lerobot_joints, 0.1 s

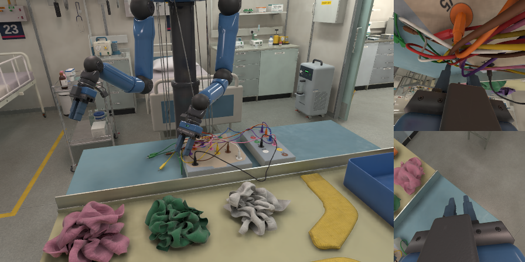R joints 42 3 122 0 -88 0, 432 -531 254, 45 -40 -80, -66 -75 0, 21. L joints -34 11 81 12 -58 159, 509 -124 81, 36 -46 -81, 79 61 0, 40. Torso joints 837. Base. Camera 1483 -239 630, -89 17 -42, 20 98 -3
{"right_j1.pos": 41.8, "right_j2.pos": 3.2, "right_j3.pos": 121.9, "right_j4.pos": -0.1, "right_j5.pos": -88.2, "right_j6.pos": -0.2, "right_grip.pos": 22, "left_j1.pos": -34.1, "left_j2.pos": 10.8, "left_j3.pos": 80.7, "left_j4.pos": 12.3, "left_j5.pos": -57.9, "left_j6.pos": 158.7, "left_grip.pos": 42, "t1.pos": 836.5, "forward.pos": 0.0, "left.pos": 0.0, "turn_left.pos": 0.0}

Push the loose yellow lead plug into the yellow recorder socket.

{"right_j1.pos": 41.8, "right_j2.pos": 3.2, "right_j3.pos": 121.8, "right_j4.pos": 0.0, "right_j5.pos": -88.2, "right_j6.pos": -0.2, "right_grip.pos": 22, "left_j1.pos": -34.8, "left_j2.pos": 11.0, "left_j3.pos": 80.3, "left_j4.pos": 11.9, "left_j5.pos": -57.6, "left_j6.pos": 159.3, "left_grip.pos": 42, "t1.pos": 836.5, "forward.pos": -0.1, "left.pos": -0.1, "turn_left.pos": 0.0}
